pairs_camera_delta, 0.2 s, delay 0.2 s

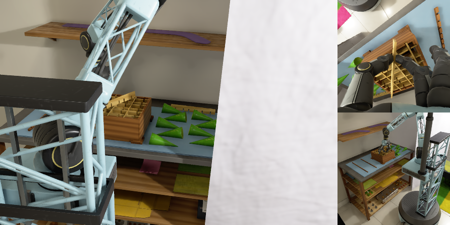R -290 -39 1456, -1 87 50, -72 -35 60, 0, tips 0 -11 175, 30 95 176, 0 11 177, -30 95 176. Base. Camera 781, 4 -90 -43

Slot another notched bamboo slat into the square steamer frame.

position x=+63 y=-11 z=+26 rotation rx=+1.9 ry=-27.4 rz=-9.9 thumb thumb_x=+0 thumb_y=+12 thumb_z=-5 index index_x=+0 index_y=+0 index_z=+0 middle middle_x=+0 middle_y=-18 middle_z=-8 ring ring_x=+0 ring_y=+0 ring_z=+0 | base forward=+0 left=+0 turn_left=+0.0
